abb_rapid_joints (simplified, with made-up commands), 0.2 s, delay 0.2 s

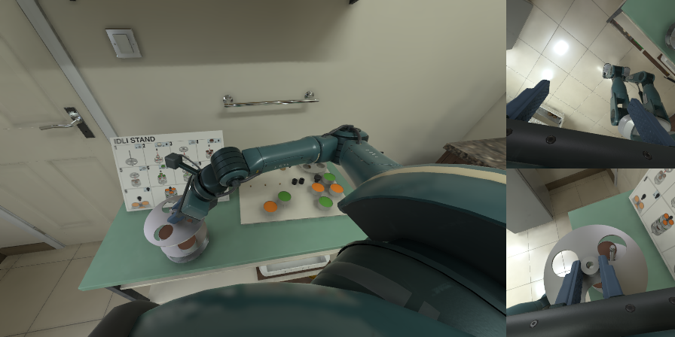R joints 69 47 -78 130 -123 55 29, 406 -25 237, 37 60 -71, 85 -53 0, 23. L joints 22 135 0 107 138 -99 12, 277 401 502, 0 0 -100, 0 -100 0, 110. Torso joints 421. Base. Head -34 41. Camera 99 -48 597, 62 -42 -66, -56 -83 0
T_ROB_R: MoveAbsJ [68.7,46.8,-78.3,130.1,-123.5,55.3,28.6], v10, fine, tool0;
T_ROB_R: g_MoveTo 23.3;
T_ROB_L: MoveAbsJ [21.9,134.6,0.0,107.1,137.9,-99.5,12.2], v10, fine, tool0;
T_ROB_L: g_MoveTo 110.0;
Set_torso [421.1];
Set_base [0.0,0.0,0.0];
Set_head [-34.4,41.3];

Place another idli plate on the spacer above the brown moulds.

T_ROB_R: MoveAbsJ [69.5,44.5,-77.9,123.9,-120.6,54.0,24.7], v150, fine, tool0;
T_ROB_R: g_MoveTo 0.0;
Set_head [-34.3,41.3];
